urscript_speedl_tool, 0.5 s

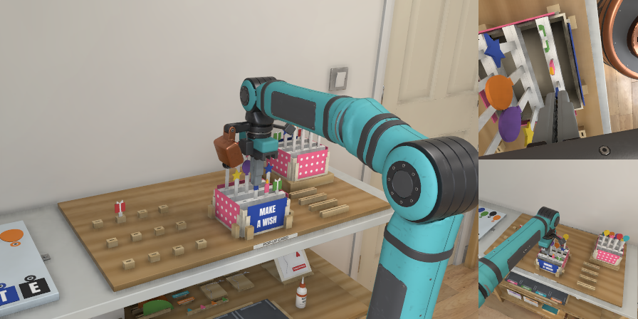R 61 501 1200, 0 100 0, 53 0 -85, 2. Base. Camera 654, 1 35 94, 100 -4 0

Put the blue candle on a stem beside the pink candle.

speedl(in_tool([0.000, 0.000, 0.017, 0.00, 0.00, 0.00]), a=5)
rq_move(255)
set_base([0.000, 0.000, 0.000])
